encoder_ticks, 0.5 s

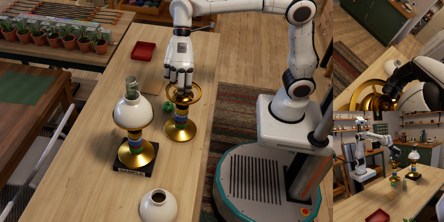R joints -7 11 87 7 99 -126, 543 192 266, 1 0 -100, -12 99 0, 53, tips 21 29 176, 34 104 178, 9 103 178, -14 57 94, -31 55 85. Torso joints 439. Base. Camera 459 1119 1052, 11 -70 -71, -98 -18 2
1970,2178,3042,2126,3177,609,53,21,29,176,34,104,178,9,103,178,-14,57,94,-31,55,85,439,0,0,2048

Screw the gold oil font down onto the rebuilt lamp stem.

1944,2296,2884,1947,3453,289,42,21,35,176,34,98,178,9,96,178,-14,57,94,-30,56,84,439,0,0,2048
